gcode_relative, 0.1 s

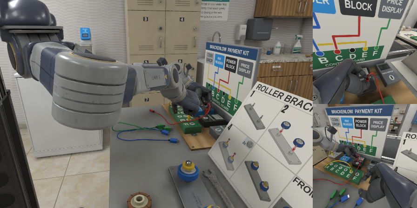R 509 -173 140, 7 57 -82, 99 -11 0, 15, tips 15 26 124, 15 68 125, 7 44 74, -10 40 66, -21 39 60. L 695 -80 86, -15 -63 -76, -98 21 3, 0, tips 14 -36 124, 16 -58 127, 6 -45 65, -10 -43 57, -22 -41 52. Base. Camera 148 -778 426, 37 86 -35, 92 -39 0

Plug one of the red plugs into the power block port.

T2 G91 G1 X-0.9 Y0.4 Z-2.3 A0.3 B-0.7 C0.0 S0.0
